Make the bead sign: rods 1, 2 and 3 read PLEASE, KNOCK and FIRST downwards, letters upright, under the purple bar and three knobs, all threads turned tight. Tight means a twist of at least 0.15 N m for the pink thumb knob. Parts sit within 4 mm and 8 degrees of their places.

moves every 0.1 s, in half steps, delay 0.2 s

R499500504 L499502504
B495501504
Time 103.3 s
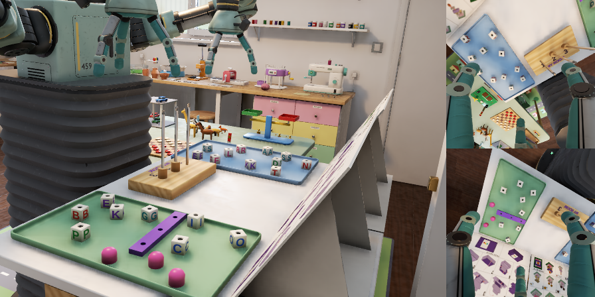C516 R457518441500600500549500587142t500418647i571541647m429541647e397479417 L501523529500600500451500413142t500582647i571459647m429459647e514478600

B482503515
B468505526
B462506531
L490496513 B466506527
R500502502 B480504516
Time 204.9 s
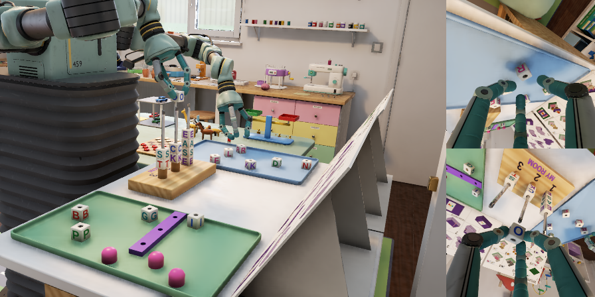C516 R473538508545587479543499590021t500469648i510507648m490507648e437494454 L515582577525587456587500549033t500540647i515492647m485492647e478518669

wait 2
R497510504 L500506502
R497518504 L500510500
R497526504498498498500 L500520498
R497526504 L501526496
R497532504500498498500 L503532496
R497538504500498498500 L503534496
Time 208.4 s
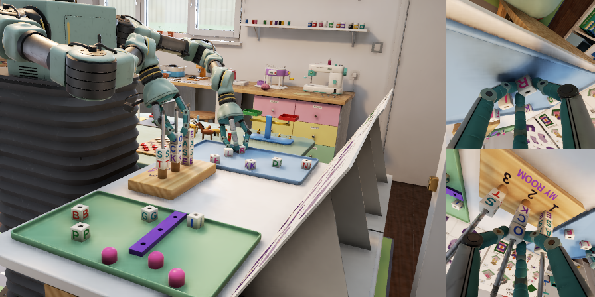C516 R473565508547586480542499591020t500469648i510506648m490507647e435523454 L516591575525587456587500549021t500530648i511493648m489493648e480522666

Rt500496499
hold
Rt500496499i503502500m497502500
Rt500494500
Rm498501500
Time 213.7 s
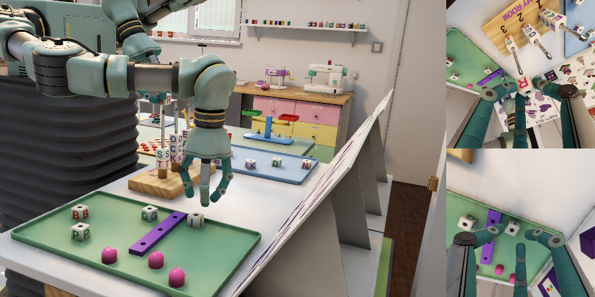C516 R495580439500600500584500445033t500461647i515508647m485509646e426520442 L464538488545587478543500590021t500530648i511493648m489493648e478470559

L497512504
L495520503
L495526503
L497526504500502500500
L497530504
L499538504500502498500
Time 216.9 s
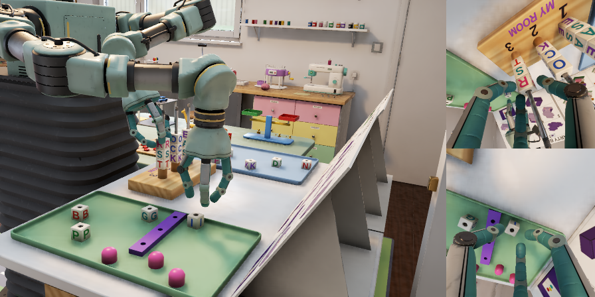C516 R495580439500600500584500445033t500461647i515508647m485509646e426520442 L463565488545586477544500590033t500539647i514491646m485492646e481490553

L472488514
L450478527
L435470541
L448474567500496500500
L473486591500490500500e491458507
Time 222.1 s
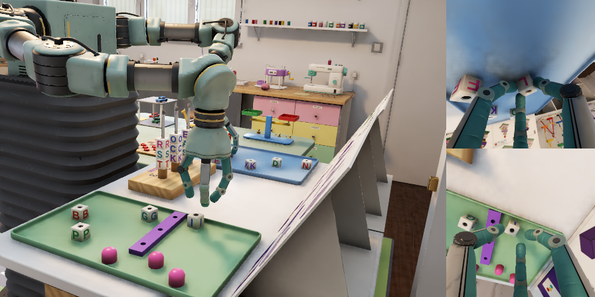C516 R495580439500600500584500445033t500461647i515508647m485509646e425519442 L509591559549587510480500598024t500532647i512493647m489493647e502502610

Lt500491498i498503500m501504500
Lt500491497i499504500m501505500
Lt500490497i499505500m501506499
Li499506499m503507498
hold
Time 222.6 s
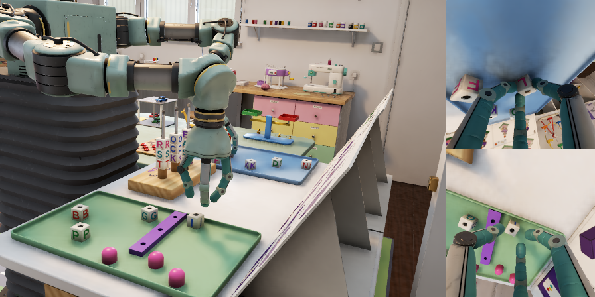C516 R495580439500600500584500445033t500461647i515508647m485509646e425519442 L509591559549587510480500598022t500530648i511492648m489492648e501502610

hold
L500488502
L498468500500502500500
L493438493
L483412479500506500500
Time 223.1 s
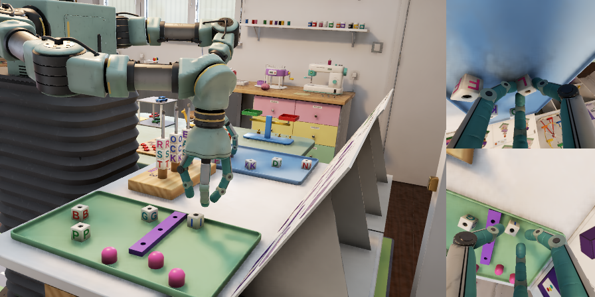C516 R495580439500600500584500445033t500461647i515508647m485509646e426520442 L509591559549587510480500598022t500530648i512493648m490493648e501502610

L467398461500516500500
L453394445500526500500
L445396434500534500500
L440398429500538498500
L438400426500540500500
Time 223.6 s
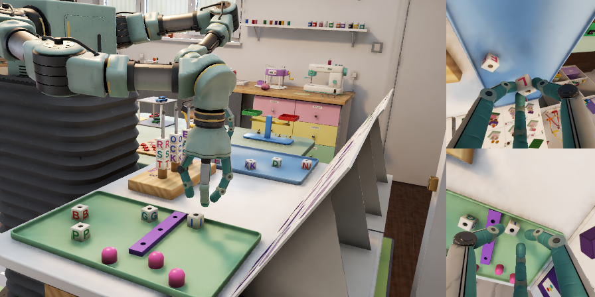C516 R495580439500600500584500445033t500461647i515508647m485509646e425519442 L505575554549587507487500599022t500530648i512493648m490493648e500489608

L438400426500542500500
L440400425500542500500
L440400425500542500500e467434451
L438400422500542500500e465440450
L436404422500540500500e465446447
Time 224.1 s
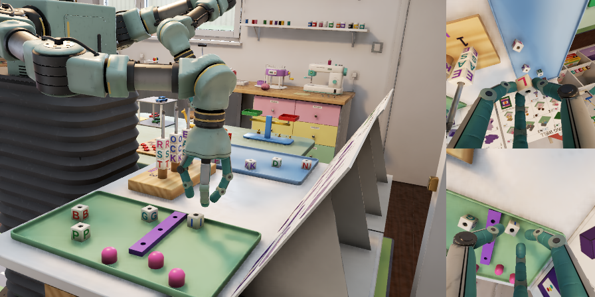C516 R495580439500600500584500445033t500461647i515508647m485509646e425519442 L492553537549587492516500599022t500530648i512493648m490493648e495473600

L433418418500536500500
L433440418498530500500
L447478436498520500500
L465508461
L484520484
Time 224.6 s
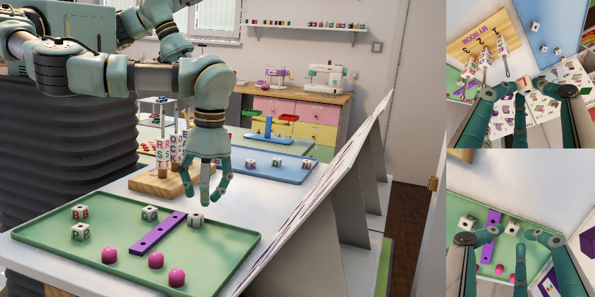C516 R495580439500600500584500445033t500461647i515508647m485509646e426519442 L481537521546587481539500592022t500530648i512493648m490493648e489463592

hold
hold
hold
hold
hold
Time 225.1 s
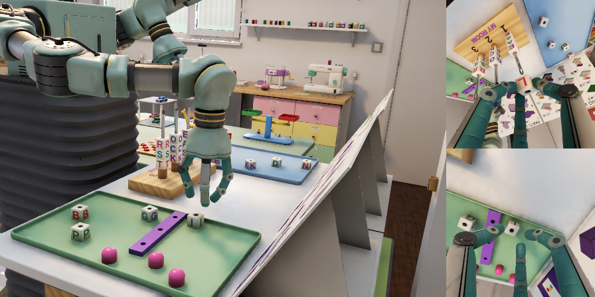C516 R495580439500600500584500445033t500461647i515508647m485509646e426520442 L477538516545586478543500590022t500530648i512493648m490493648e488463586

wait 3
R497502504 L499510506
R498508502 L499516506498502502500
R498516500500498500500 L499522506
R496524497500496500500 L499524506498504502500
R496530497 L499524506498504502500
R494532497 L499528504496504501500
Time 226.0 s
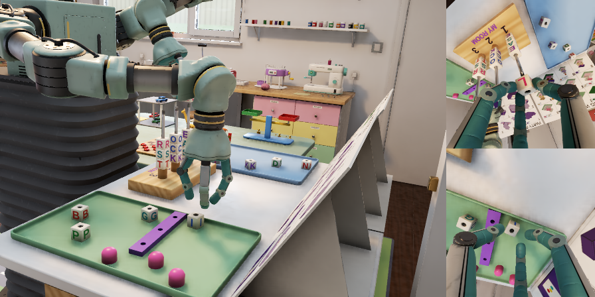C516 R495581438500600500584500446033t500461647i515508647m485509646e425520442 L477540516545587477543501590022t500530648i512493648m490493648e489465586

R495530495 L499540504
R494526497 L500556502
R494522497 L499572504
R496518497 L497580504
R496514497 L497570504
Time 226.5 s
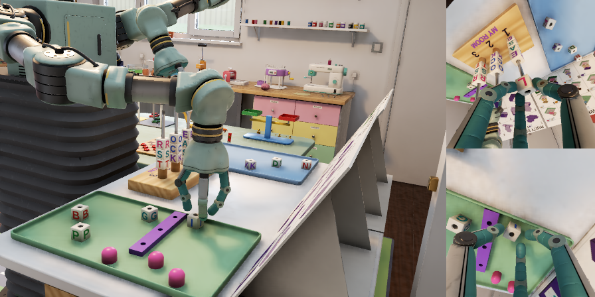C516 R495587437500600500585500447033t500461647i515508647m485509646e425523443 L477546516543587475545503589022t500530648i512493648m490493648e491470586

R496512499 L497552504e505544468
L499530504
hold
hold
hold
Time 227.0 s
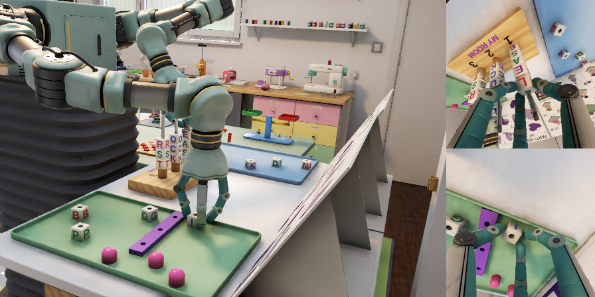C516 R494590436500600500585500447033t500461647i515508647m485509646e425525443 L477558516543587475545503589022t500530648i512493648m490493648e494480582

hold
Rt500506500i497499500m502498500
Rt500505500
Rt500505500m502498500
Rt500505500i498498500m503499500
Rt500505500i498498500m503499500
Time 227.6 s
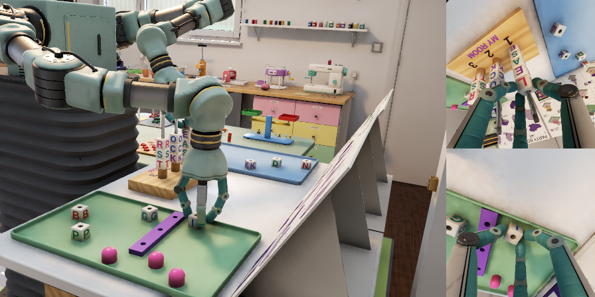C516 R494590436500600500585500447027t500465647i513508647m487507646e425525443 L477559516543587475545503589022t500530648i512493648m490493648e494480582

Rt500505500i498498500
Rt500506500i498498500m502498500
Rt500507499m502497500
Rt500508498i498497500m501496500
Rt500509497i498496499m501495500
Rt500510497i497495498m501494499
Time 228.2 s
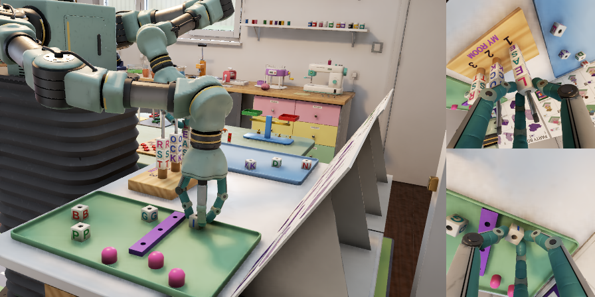C516 R494590436500600500585500447023t500469648i511507648m489508647e425525443 L477559516543587475545503589022t500530648i512493648m490493648e494480582

Ri496493497
hold
hold
Lt500505499i503498500m497498500
Lt500504499
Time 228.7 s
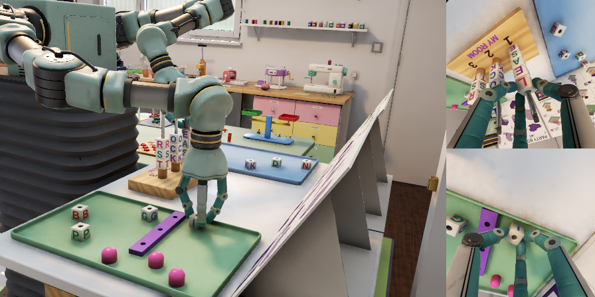C516 R494590436500600500585500447021t500470648i510507648m489507648e425525443 L477559516543587475545503589022t500530648i512493648m490493648e494480582

hold
Lt500506500
Lt500507500i500500499
Lt500505500i501500499m498500499
Lm498500500
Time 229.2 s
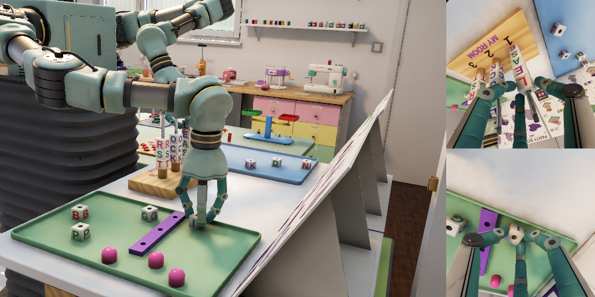C516 R494590436500600500585500447021t500470648i510507648m489507648e425525443 L477559516543587475545503589030t500537647i514491648m487491648e494480582

Li501500499m498500500
Lm499500499
Lm499500499
Lm500500499
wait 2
R497486504 L498500500
R495466507 L496498499
R487436518500498500500 L494484501
R477410535 L491464505
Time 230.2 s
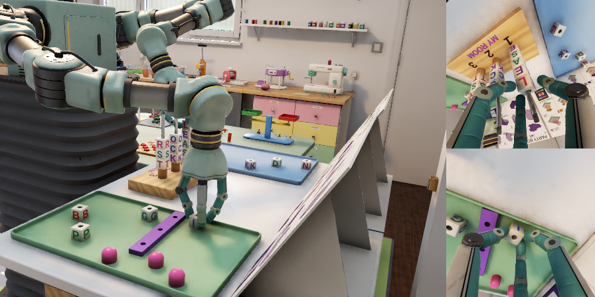C516 R494590436500600500585500447021t500470648i510507648m489507648e425525443 L477559516543587475545503589034t500540647i515491647m485491647e494480582

R463398557500496500500 L489428508
R449398575500496500500 L490400511
R439402588500494502500 L510390516
R434404594500494502500 L537404522e489448549
R434406596500494502500 L577450525e513498563
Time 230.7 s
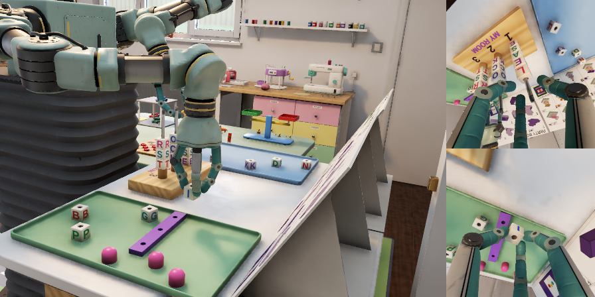C516 R491576442501600500585500448021t500470648i510507648m489507648e420516437 L476552516543587475545503589034t500540647i515491647m485491647e491472584

R435406598500494502500 L607498526502500500500e532544559
R435408598500492502500 L628536526e541578554
R437406598502492502500 L633552527502500498500e539588550
R441406601502492502500 L635558529e533586549
R451408604 L633562531
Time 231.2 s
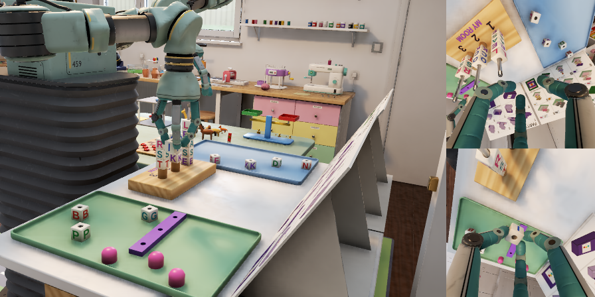C516 R477555461501600499588499452021t500470648i510507648m489507648e415503433 L490540520543587475545503589034t500540647i515491647m485491647e494472598

R468414611500494502500 L630564535
R484428611 L628568539500500498500
R497460592 L627572542
R501492565502498500500 L625574544
R501508536 L621576544500500498500
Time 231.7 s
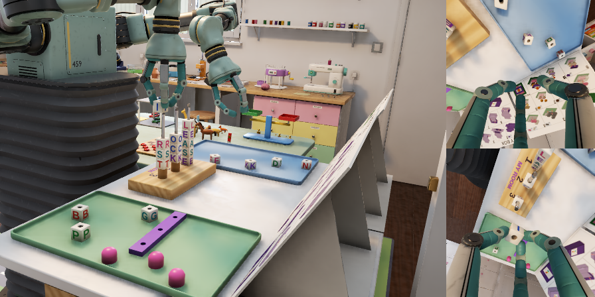C516 R468539479500600500590500456021t500470648i510507648m489507648e418486437 L513551525543587476545502589034t500540647i515491647m485491647e500489611

R500510516 L619578543
L619578543502500498500
L621578544
L622576540
L614574537500500498500
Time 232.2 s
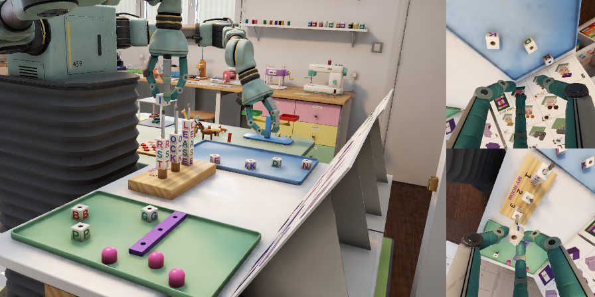C516 R468537489500600500590500457021t500470648i510507648m489507648e421484441 L538565533544587477545501589034t500540647i515491647m485491647e501504618

L593562529
L570544522
L540526514
hold
hold
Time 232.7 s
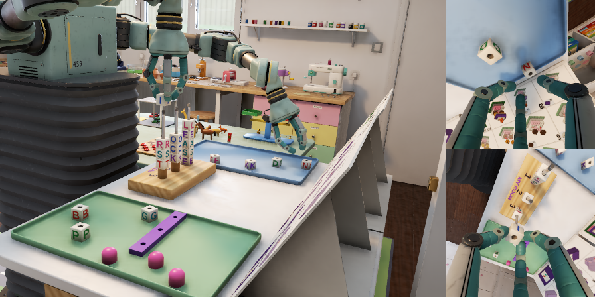C516 R468537489500600500590500457021t500470648i510507648m489507648e421484441 L561580540544587478545500589034t500540647i515491647m485491647e501514615

hold
hold
R499510504498500500500 L500504500
R499516506 L502510500
R499522506496498499500 L504518499500496500500
R499522506496498497500e495526489 L508524499
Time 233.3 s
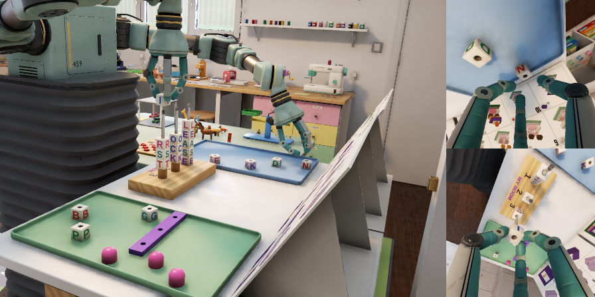C516 R468537489500600500590500457021t500470648i510507648m489507648e421484441 L564581541544587477545500589034t500540647i515491647m485491647e501516614

R497524506496496497500 L508530497500494500500
R497528504 L510532499
R497540504498498498500 L506532499
R500556502 L506528499
R499572504498500500500 L506524501
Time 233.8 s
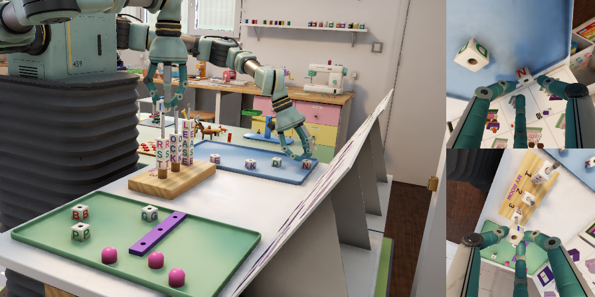C516 R468541490501600498591498458021t500470648i510507648m489507648e422488441 L565586540545587479543500590034t500540647i515491647m485491647e501518611

R500578502 L504520501
R499568504e492562485 L504516501
R497552504 L502514500
R497530504
hold
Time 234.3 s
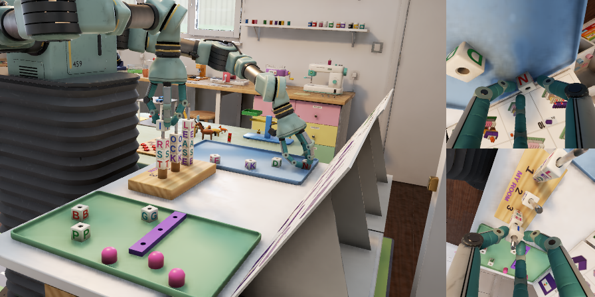C516 R468554490501600497591498458021t500470648i510507648m489507648e424497440 L567590540545587479543500590034t500540647i515491647m485491647e500521609

L500502502
hold
hold
Lt500494500i498502500m502502500
Lt500495500
Lt500495500i498502500m502502500
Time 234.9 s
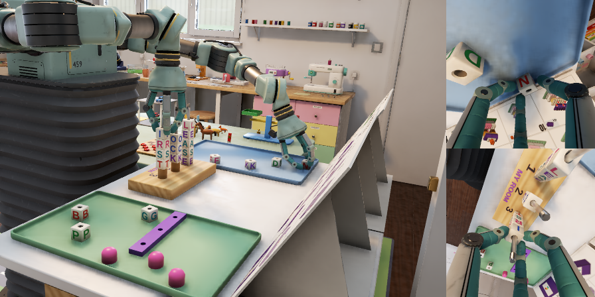C516 R468558490502600497591497458021t500470648i510507648m489507648e424500440 L567591539545587479543500590034t500540647i515491647m485491647e500522608

Lt500495500i497501500m503501500
Lt500495500i497501500m503501500
Lt500495500i497501500
Lt500495500i498502500m502502500
Lt500494500i498503500m502503500
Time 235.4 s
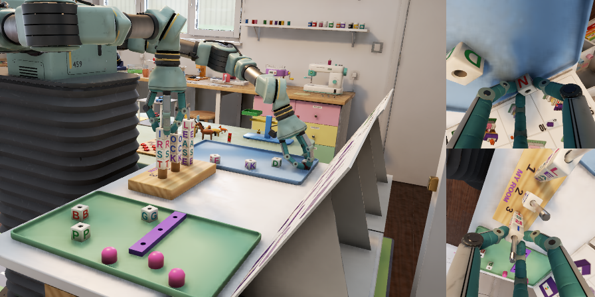C516 R468558490501600497591498458021t500470648i510507648m489507648e424500440 L567591539545587479543500590024t500533647i512492647m488493647e500522608

Lt500493499i499504500
Lt500491498i499506500m502504500
Lt500491497i498507498m503506498
Lt500490497i497507497m504507497
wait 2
Rt500495500i503501500m498501500
Rt500496499
Ri503501500m497501500
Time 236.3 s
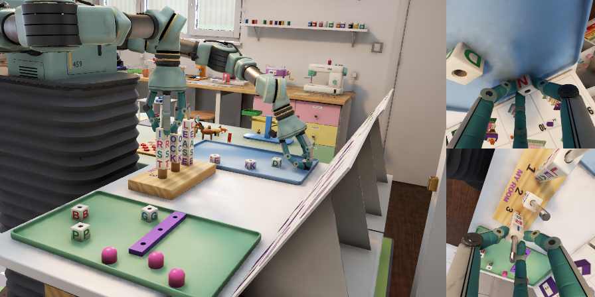C516 R468558490501600497591498458021t500470648i510507648m489507648e424500440 L567591539545587479543500590021t500531648i511493648m490493648e500522608

Rt500495499i503501500m497501500
Rt500493500m498500500
Rt500493501i501500500m500499500
Rm501499500
R500502502i499500500
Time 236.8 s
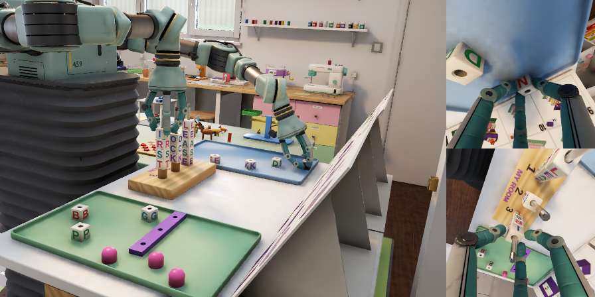C516 R468558490501600497591498458031t500462647i514509648m485509648e424500440 L567591539545587479543500590021t500531648i511493648m490493648e500522608

Rm501500500
Rm501500500
hold
Rt500501500
Rt500502499i501500499m499500499
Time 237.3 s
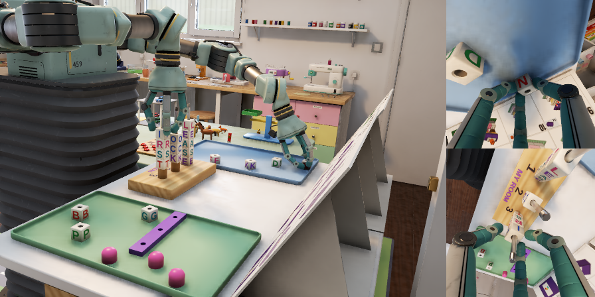C516 R468558489501600497591498458033t500458648i514509648m486508648e424500440 L567591539545587479543500590021t500531648i511493648m490493648e500522608

Rm498501499
L500500502
R502500502 L500486502
R504496503m500500499 L496466501
R504484503 L479436495e505452505
R500466502 L455416488
R496436499 L425410475
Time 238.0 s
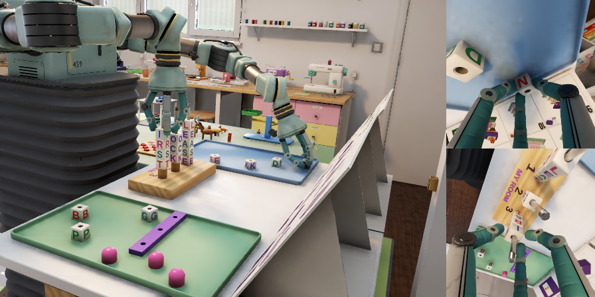C516 R469558489501600497591498458033t500460647i514509647m485509647e424500440 L567590539545587479543500590021t500531648i511493648m490493648e500521609

R491418491498496500500 L400418465
R479440465496484501500 L383426459
R464478438491468505500e441500457 L377430456
R455518421485450506500e435536448 L375430456
R453540419481440505500 L375430456500500500500
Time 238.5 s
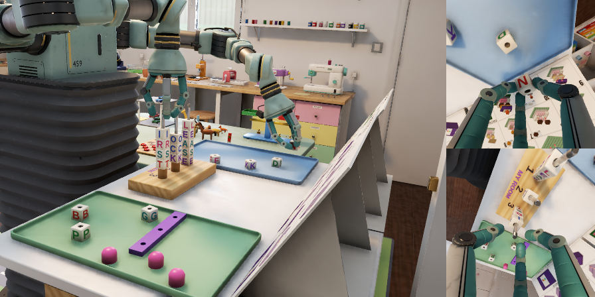C516 R468548488502600497591497459033t500460647i514509647m486508646e422491439 L555575535545587479543500590021t500531648i511493648m490493648e501509613

R455548421479434505500 L375430456
R454550425477432503500 L375430458
R454550425478430501500 L375432458
R454552425478430499500 L375432456
R455552423478432497500e397584455 L375432456
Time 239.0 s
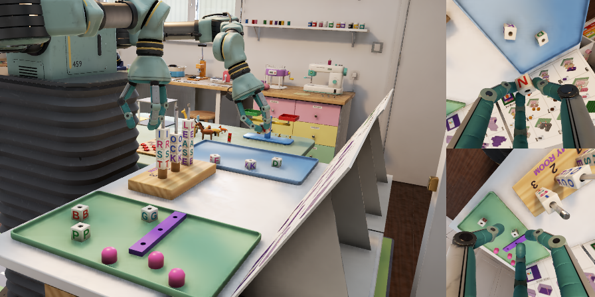C516 R459552471502599486600498498033t500460647i514509647m486509646e411499431 L528559524546586479543500590021t500531648i511493648m490493648e501497609

R454552425479432495500e387592459 L375432456
R455552423479432493500 L375432458
R454552425479432491500 L373434458
R453550422479432489500 L371438455
R451550422482432487500 L369444455
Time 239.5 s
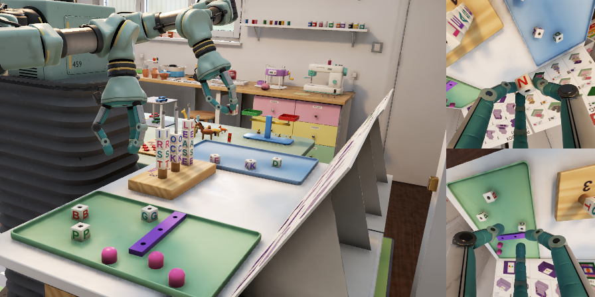C516 R452562457512596476592498540033t500460647i514509647m486509646e394514423 L506547516546586479543500590021t500531648i511493648m490493648e497481596

R451550422482430485500 L369460453
R451550420484430484500 L375478456
R453550419484432484500 L402504468
R455548417486440484500 L434522480
R462542428490456488500 L467524493
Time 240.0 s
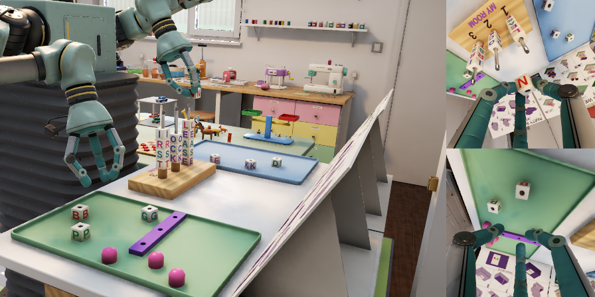C516 R442573439534591477560498580033t500460647i514509647m486509646e363525420 L479535505546586479543500590021t500531648i511493648m490493648e486465579

R471532445493474491500
R482518469
hold
R496504499500498500500
L500502502
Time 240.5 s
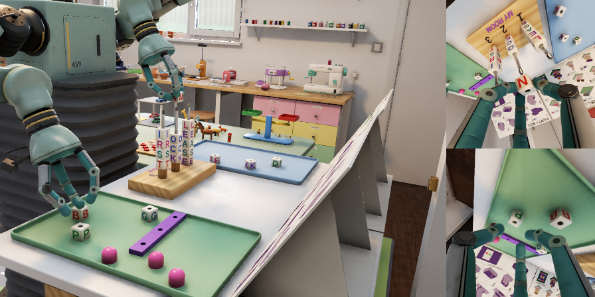C516 R436581425547587482536500593033t500460647i514509647m486509646e342517422 L470538502545587479543500590021t500531648i511493648m490493648e482464572

hold
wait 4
R501500506
hold
hold
hold
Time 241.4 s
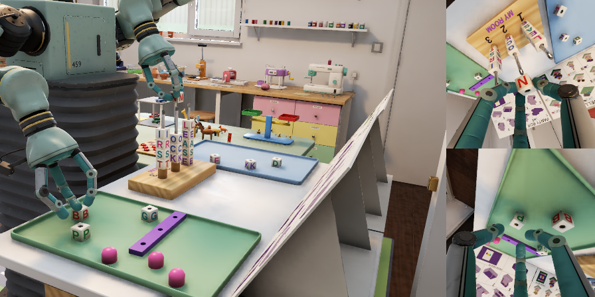C516 R435581425547587483535500594033t500460647i514509647m486509646e341516422 L470538502545587479543500590021t500531648i511493648m490493648e482464571

R501504504 L499508504
R503508505 L499516504
R506518503500502500500 L500522502500502500500
R508524503500504500500 L500524502
R510530503 L500524502
R510532503 L499528504500502498500
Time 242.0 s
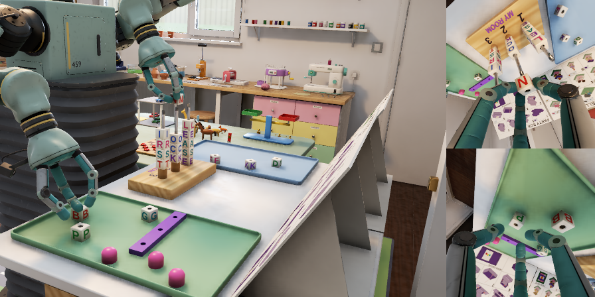C516 R436582425547587483535500594033t500460647i514509647m486509646e342517422 L470539502545587479543500590021t500531648i511493648m490493648e483465571

R508530501498502500500 L499540504
R506528501 L499556504
R506524501 L499572504
R506520503 L499580504
R506516503 L499570504
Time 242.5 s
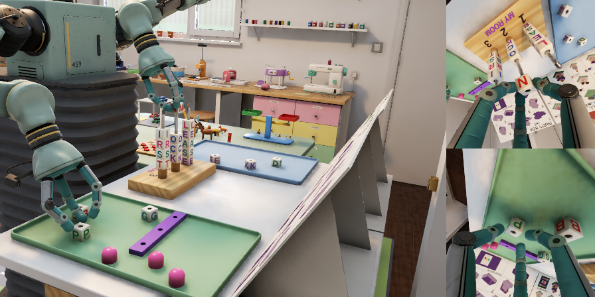C516 R437587425547587481537500593033t500460647i514509647m486509646e344521422 L470545502546586478544499590021t500531648i511493648m490493648e484469569

R504512503 L497552504
L497530504
hold
R499502504
hold
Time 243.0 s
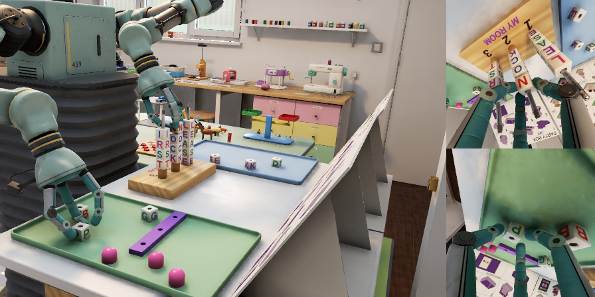C516 R438591424547586481537500593033t500460647i514509647m486509646e345523422 L470558502546586478544499590021t500531648i511493648m490493648e485477565

hold
hold
Rt500505500i498498500m502498500
hold
Rt500505500i498498500m503498500
Rt500505500i498498500m503499500
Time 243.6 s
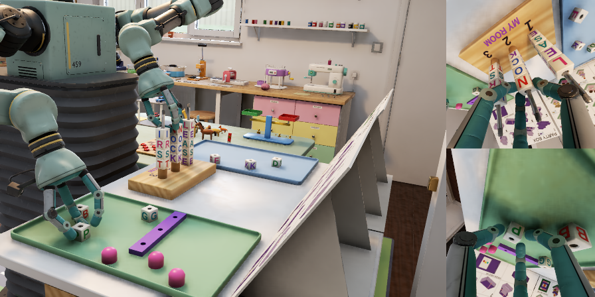C516 R438591424547586481537500593030t500462647i514508647m486508646e345523422 L470559502546586478544499590021t500531648i511493648m490493648e485478565

Rt500505500i497498500m503499500
Rt500505500m503499500
Rt500505500m502498500
Rt500505500i498498500m502497500
Rt500506500i498497500
Rt500507499i498496500m501496500
Rt500509498i497494498m502494499
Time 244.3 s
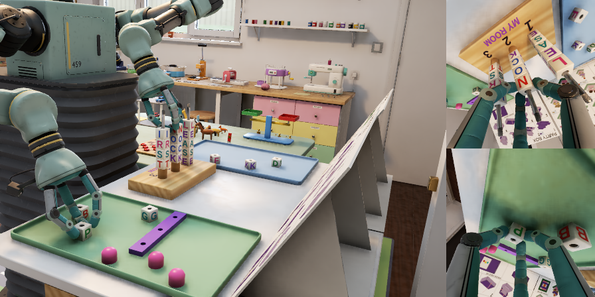C516 R438591424547586481537501593022t500469648i511507648m490507648e345523422 L470559502546586478544499590021t500531648i511493648m490493648e485478565

Rt500509497i496493497m503493498
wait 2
Lt500505500i503498500m497499500
Lt500504499
hold
Lt500504499m497498500
Lt500506500
Li501500499
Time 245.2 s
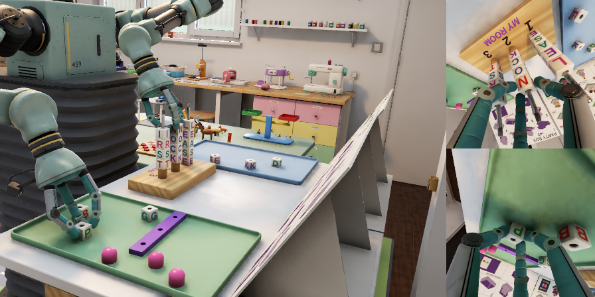C516 R438591424547586481537500593020t500469648i510507648m490506648e345523422 L470559502546586478544499590027t500534647i513492648m488493648e485478565

Lm499500499
hold
Lt500500499
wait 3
R499486504 L498500500
R501466506 L496498499
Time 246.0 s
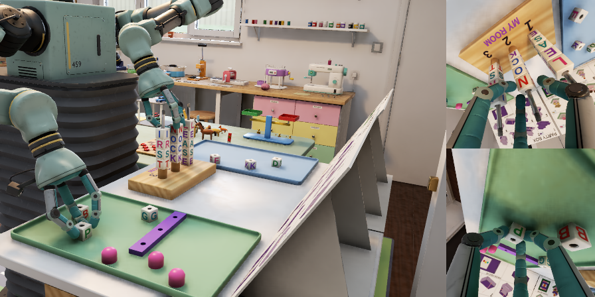C516 R438591424547586481537500593020t500469648i510507648m490506648e345523422 L470559502546586478544499590033t500540646i514491647m485491647e485478565

R509436520 L494484499
R521414537 L493468503
R538406562 L491434507e480454499
R553408582500502500500 L488406512
R563414598 L492388527500508500500
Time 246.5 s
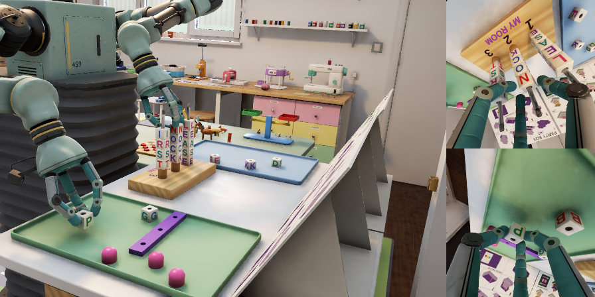C516 R439583426547586481537500593020t500469648i510507648m490506648e346521422 L470557501546586478544499590033t500540646i514491647m485491647e484476565

R566416604 L499392546500518500500
R568418605500502500500 L519428576500530500500
R568418605 L540474601500536500500e557520621
R568418607500502500500 L556516617500540500500
R568418607500502502500 L562542620500542500500
